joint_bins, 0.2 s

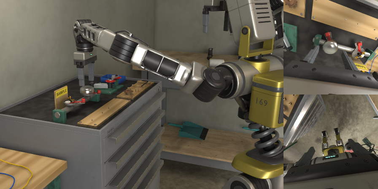R joints 157 18 -104 85 -27 104 -112, 277 -41 299, 0 0 -100, 0 -100 0, 110. L joints -49 128 50 63 114 -96 -139, 491 450 104, 0 -1 -100, -61 79 -1, 74. Torso joints 360. Base. Camera -708 1017 453, 78 -55 -30, -57 -82 1

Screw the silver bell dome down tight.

128 128 128 128 128 128 128 255 142 130 130 132 130 114 134 171 128 128 128 128
